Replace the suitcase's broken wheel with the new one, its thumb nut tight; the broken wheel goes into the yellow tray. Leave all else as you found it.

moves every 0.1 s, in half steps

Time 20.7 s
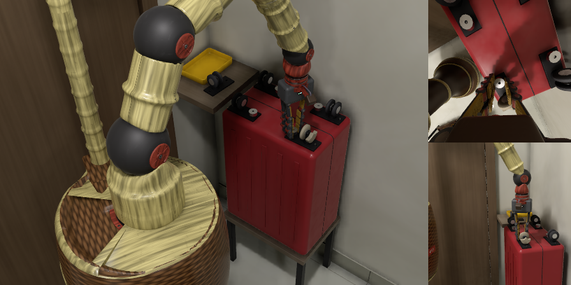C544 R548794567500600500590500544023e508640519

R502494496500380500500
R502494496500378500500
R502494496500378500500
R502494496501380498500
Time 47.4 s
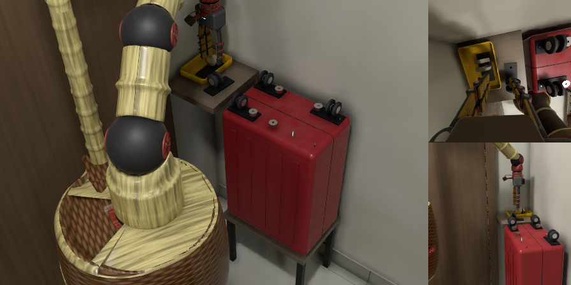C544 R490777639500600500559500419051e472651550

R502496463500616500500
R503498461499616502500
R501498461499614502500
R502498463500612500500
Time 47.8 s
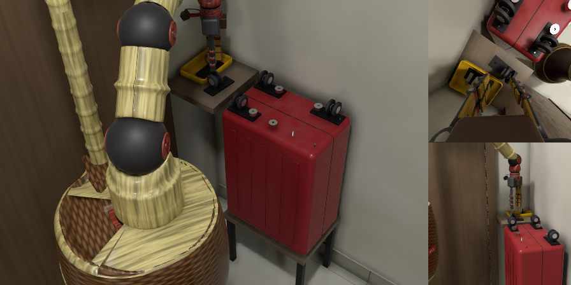C544 R490777632500600500483500401051e473647547

R501498465498604499500
R500496473500580500500
R501496480500554500500
R499498488500528500500
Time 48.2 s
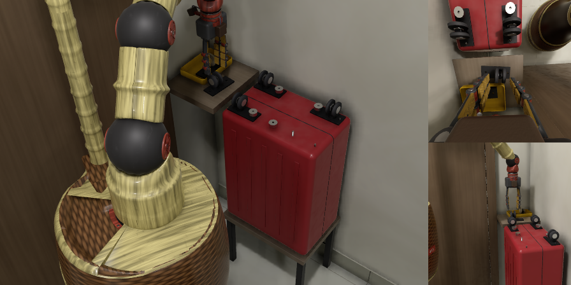C544 R491777627500600500432500427051e473644544

hold
hold
hold
hold
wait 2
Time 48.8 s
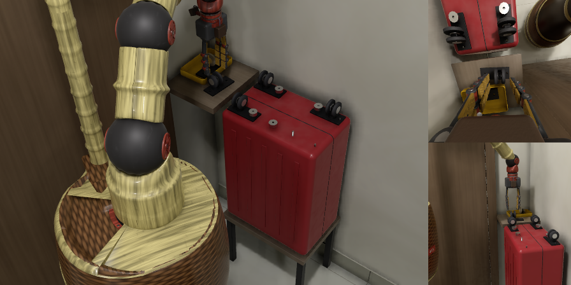C544 R491778627500600500429500430051e473644544

R500494496
hold
hold
hold
R498514499
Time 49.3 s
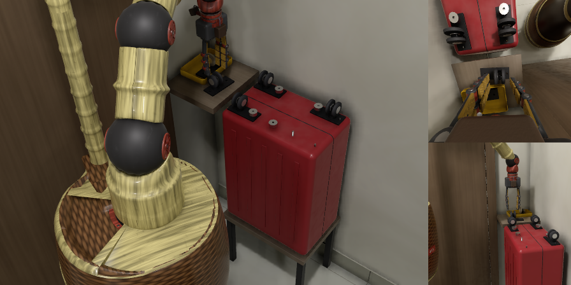C544 R491777626500600500429500430051e473644544

R498534499
R498554499
R498556499
R499546497
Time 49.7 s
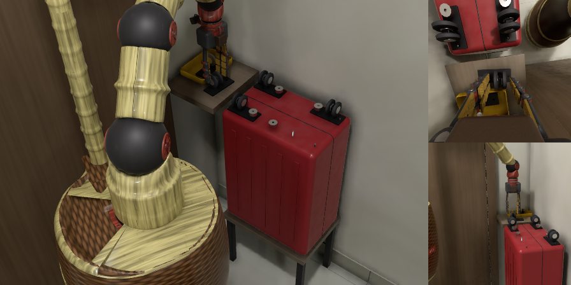C544 R491785627500600500429500430051e474650548

R499530497
R499512497
hold
hold
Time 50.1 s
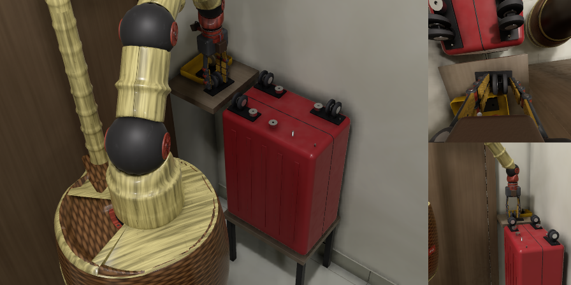C544 R490792627500600500429500430051e474653549

R499494497500500500460
R499496497500500500460
R499496497500500500460
hold
R499496497500500500460
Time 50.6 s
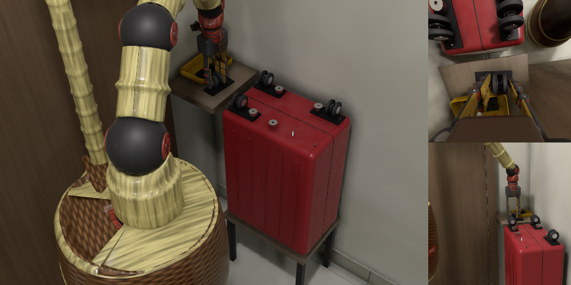C544 R490792627500600500429500430043e474653549

R499496497500500500461
hold
hold
hold
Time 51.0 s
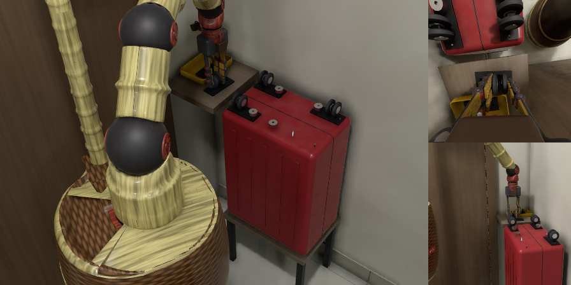C544 R490792627500600500429500430032e474653549

hold
hold
hold
R499470497
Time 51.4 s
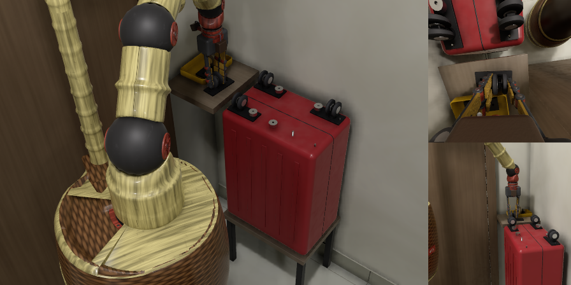C544 R490791627500600500429500430031e474653549

R499444497
R502410496
R508400488500494500500
R527412475500482500500
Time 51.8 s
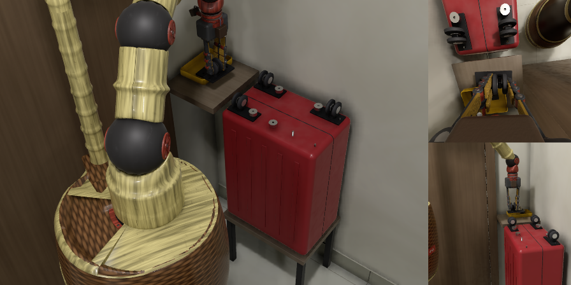C544 R492775626500600500431500428031e473643544

R547442458500468500500
R567476439498456499500
R580488430500448500500
R586496421500444500500
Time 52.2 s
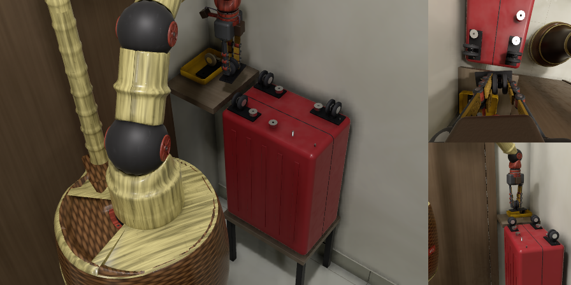C544 R506770614500600501457500410031e479636536

R587494420500442500500
R585496419499440497500
R584494422499442497500
R584496422499442497500
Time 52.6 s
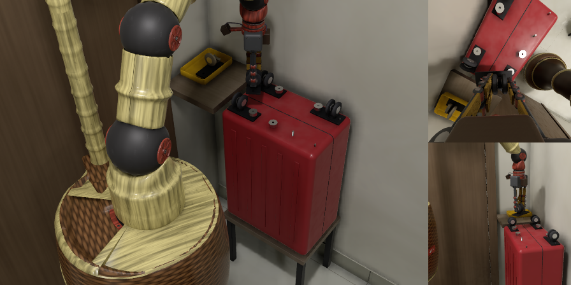C544 R521770600500600501491501400031e488631528

R585496423498442499500
R586496421498442499500
R586496421499442497500
R586496421501442498500
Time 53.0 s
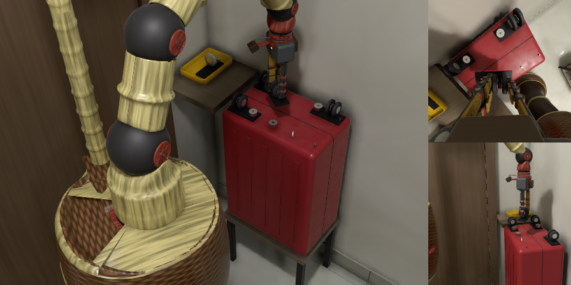C544 R541770583500600500535500407031e496629520

R584496421499442497500
R584496421498442499500
R582498426499444497500
R567510439500454500500
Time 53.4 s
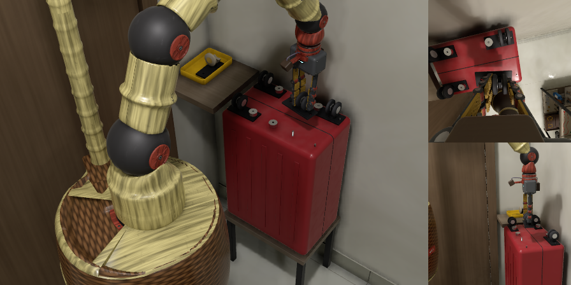C544 R558771568500600501568501427031e505629513

R548526454499466497500
R526546473499480497500
R510560489499490497500
R499550497
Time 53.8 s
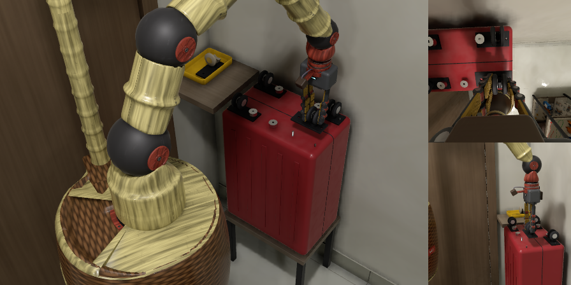C544 R563781564500600499577500437031e511634513

R496532498
R499508497
hold
hold
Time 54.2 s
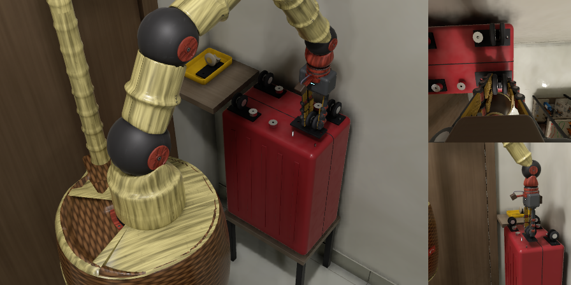C544 R563784563500600500577500437031e512636514

hold
hold
hold
R489498486
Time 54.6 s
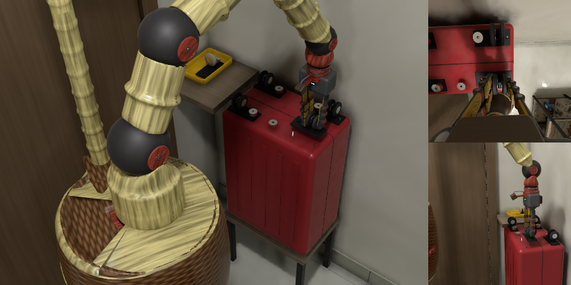C544 R563784564500600500577500436031e512636514

R479500474
R475504468
R479506474
R487514485
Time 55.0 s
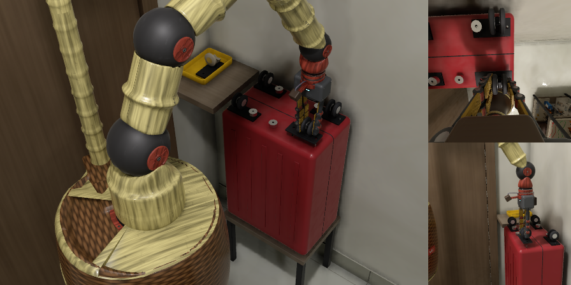C544 R558786558501600500577500436031e511635512

R495518493
R499518497
R499516497
R499514497
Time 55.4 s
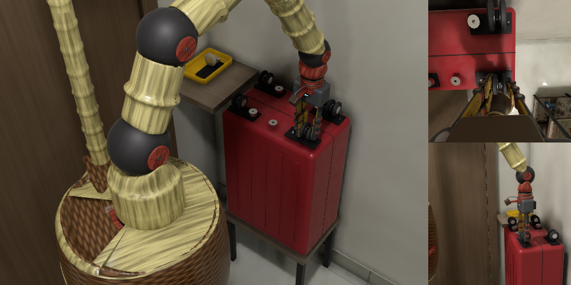C544 R558790558500600500577500436031e512637513

R499512497
R499508497
hold
hold
R499500497502500501514
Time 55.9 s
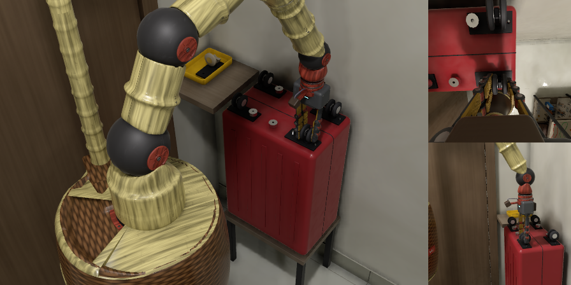C544 R558792559500600500577500436031e513639514

hold
hold
hold
hold
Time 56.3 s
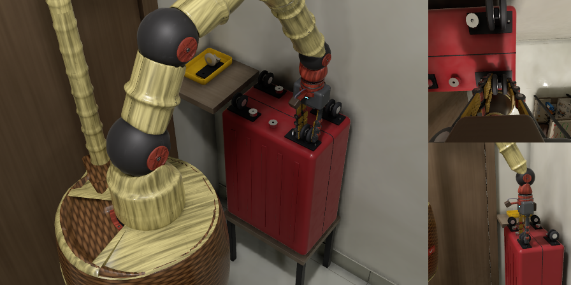C544 R558792559500600500577500436036e513639514

hold
hold
hold
R497492496
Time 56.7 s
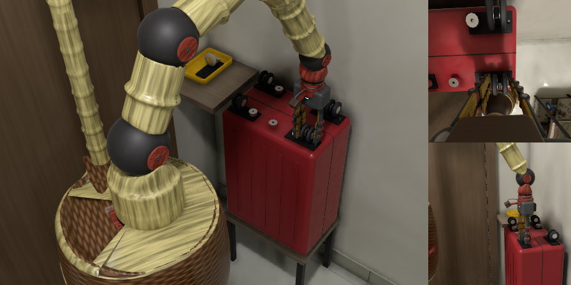C544 R558792558500600500577500436046e513639514

R499476497
R499454497
R498432499
R497424501500494500493
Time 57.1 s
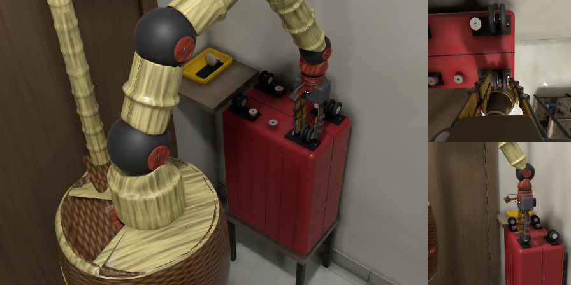C544 R558787558500600500577500436046e511634512

R488442507500476500500
R477470516500454500500
R465490527498430499500
R457496535500410500500
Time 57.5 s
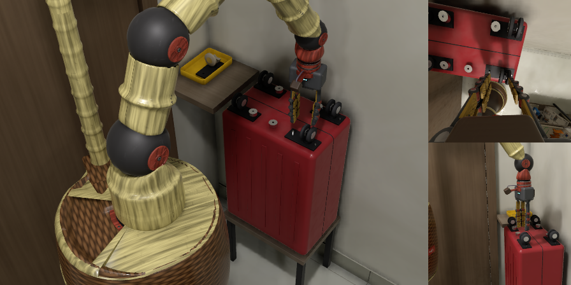C544 R555777561500600500589500454044e506629511

R451498537500400500500
R450502536500398500500
R448512539500400500500
R447528541502404501500
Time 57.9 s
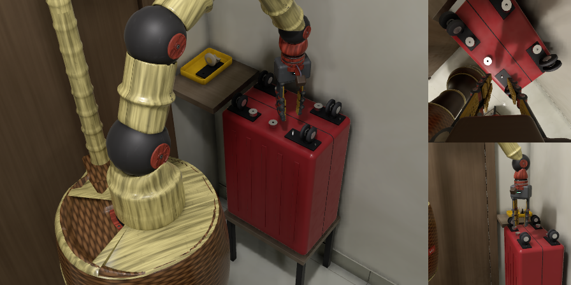C544 R546778569500600500598500521039e501630516

R450540540502416501500
R457542535502432501500
R467532522500452500500
R480518515502470501500
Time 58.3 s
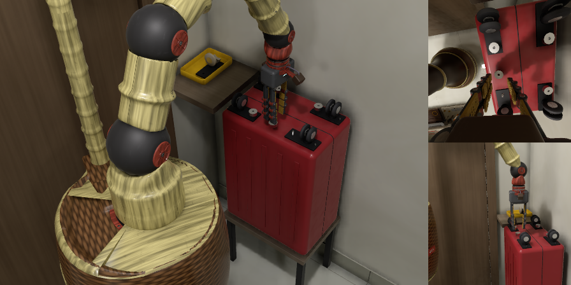C544 R536787577500600499570501571039e499636523

R488504506502486501500
hold
R499496497
hold
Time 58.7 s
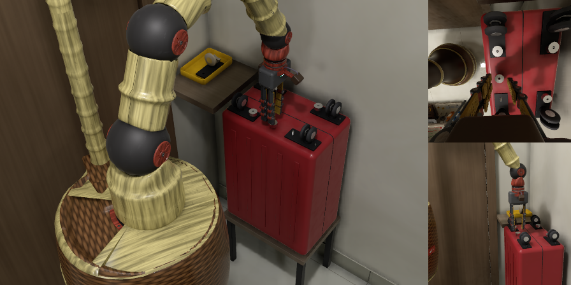C544 R534788578500600500565500576039e499636524

hold
hold
R500510496501482498500
R500524496501466498500
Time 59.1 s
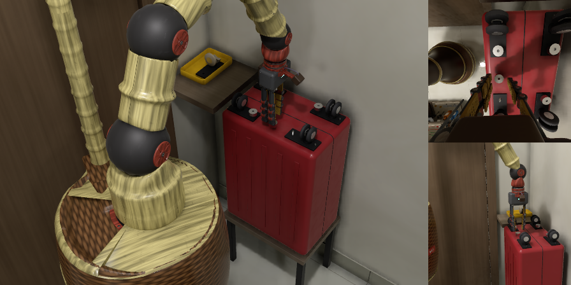C544 R535790578500600500559500580039e499637524

R498534495500470500500
R499532497500484500461
R498520495500494500500
hold
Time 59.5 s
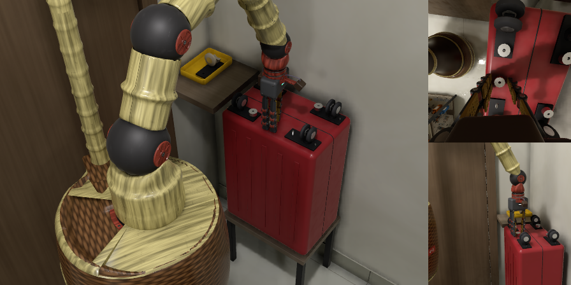C544 R535796578500600500550501586039e501641526

hold
hold
hold
hold
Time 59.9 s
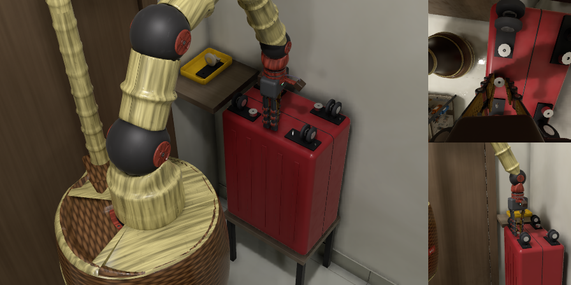C544 R534795578500600500550500586024e500641526

hold
hold
hold
hold
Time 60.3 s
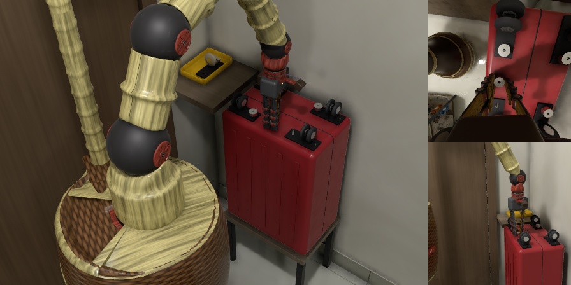C544 R535795578500600500550500586023e500641526

hold
R503478493
R511460487
R528458474
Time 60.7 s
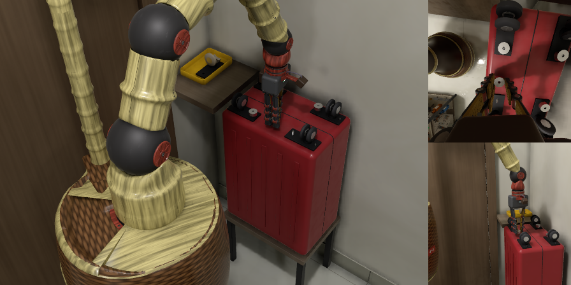C544 R536791577500600500550500586023e500639524

R539474461
R542490458
R538494467
R523498475
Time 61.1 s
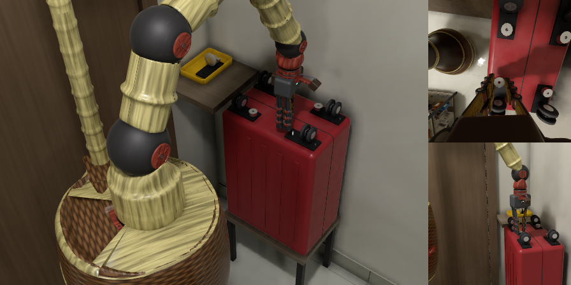C544 R544789569499600500550500586023e504637520

R511496487
hold
R499496497
hold
hold
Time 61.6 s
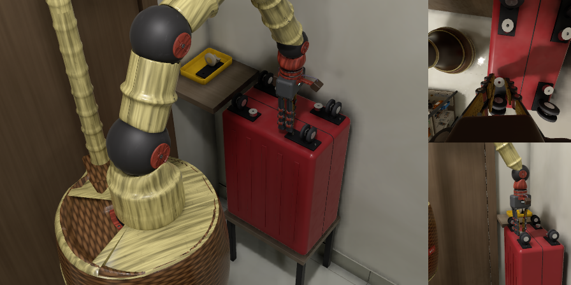C544 R545789569500600500550500586023e505636519

hold
R508496493
R514498489
R519498487
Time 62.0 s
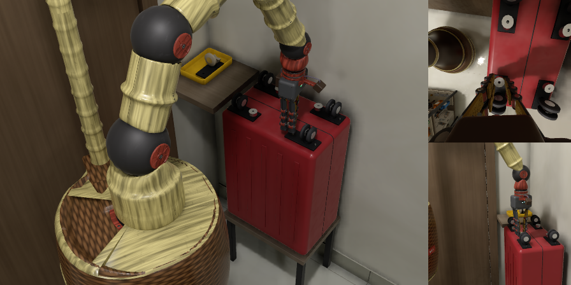C544 R547790567500600500550500586023e506637518

R517498488500494500500
R510498494500470500500
R502500496501444498500
R498502499501430498500
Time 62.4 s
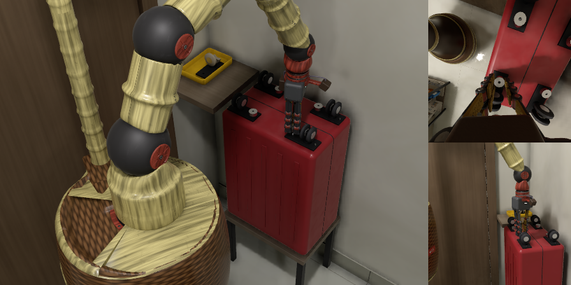C544 R549790567500600500527500596023e507637518

R496500498500426500500
R499500497500426500500
R499500497500426500500
R499502497500426500500
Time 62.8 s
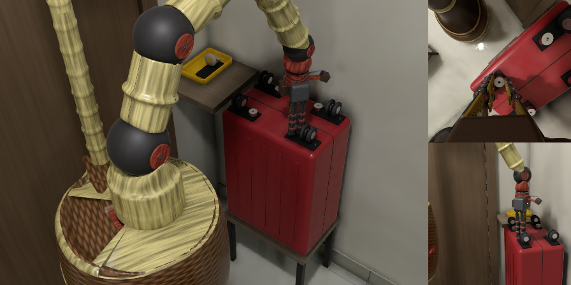C544 R549791567500600500476500597023e507638518

R497504496500430500500
R497508496500454500500
R499508497
R499504497
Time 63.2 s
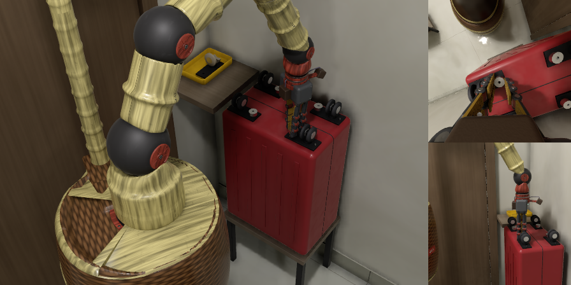C544 R548793567500600499451500587023e508639519

hold
hold
R500498496500546500500
R500498496500592500500
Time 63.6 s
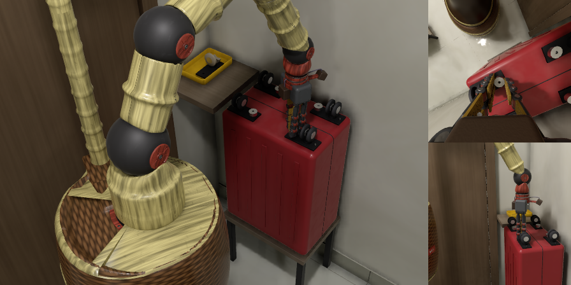C544 R548793567500600499459500591023e508639519

R500498496500618500500
R500498496500620500500
R500498496500620500500
R500498496500620500500
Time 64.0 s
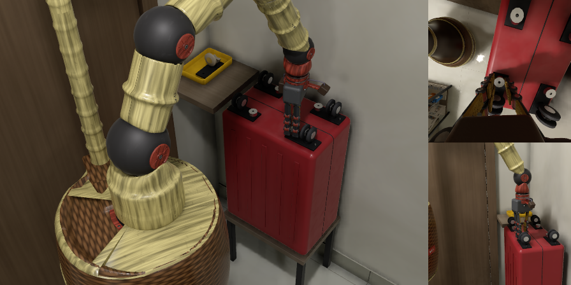C544 R549793567500600500548500588023e508639519

R500498496500620500500
R500498496500620500500
R500498496500620500500
R500498496500620500500
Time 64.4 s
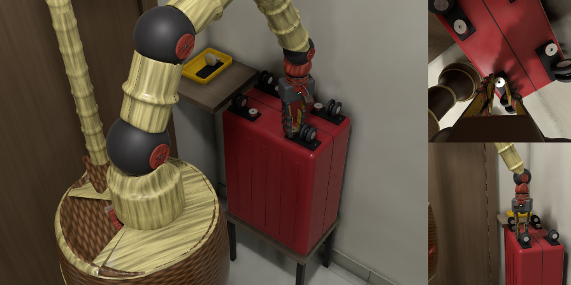C544 R549793566500600500597500523023e508639519

R500498496500620500500
R500498496500620500500
R500498496500620500500
R500498496500620500500
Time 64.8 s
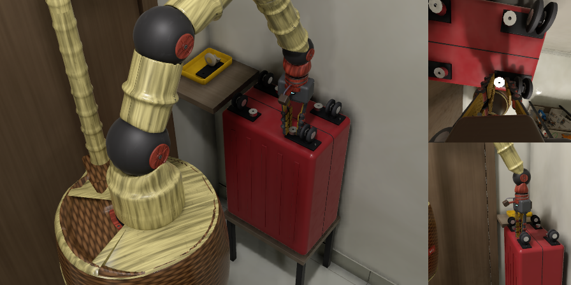C544 R548793566500600500583500444023e508639519

R499498497500620500500
R499498497500620500500
R499498497500620500500
R499498497500620500500
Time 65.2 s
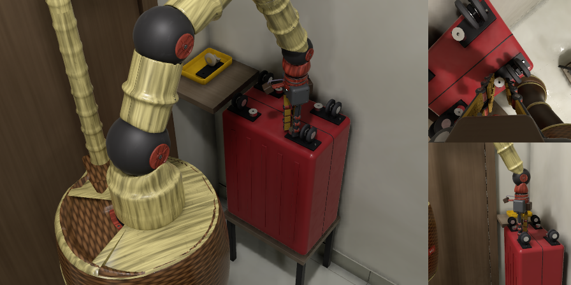C544 R548793566500600500525500403023e508639519

R499498497500620500500
R499498497500620500500
R501498498500618500500
R501498498500618500500
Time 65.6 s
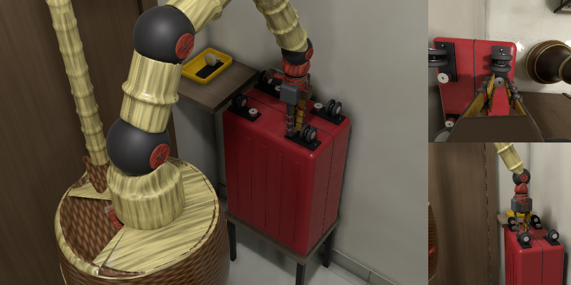C544 R548793567500600500445500416023e508639519

R501498498500620500500
R501498498500620500500
R502498496500620500500
R501498498500616500510
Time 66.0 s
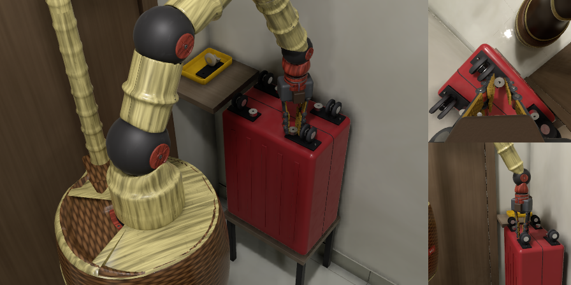C544 R548793567500600500400500494023e508639519

R499498497500592500507
R499498497500562500500
R499498497500532500500
hold
